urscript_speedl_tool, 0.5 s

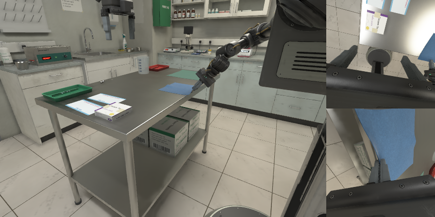R 195 309 1018, -56 76 34, -64 -65 41, 2. L -159 11 702, 0 100 0, 54 0 84, 110. Camera 1191, 0 40 91, 100 0 0

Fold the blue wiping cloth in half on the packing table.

speedl(in_tool([-0.005, 0.055, -0.005, 1.09, -0.01, 0.01]), a=5) # right
rq_move(255) # right
speedl(in_tool([0.000, 0.000, 0.000, 0.00, 0.00, 0.00]), a=5) # left
rq_move(0) # left
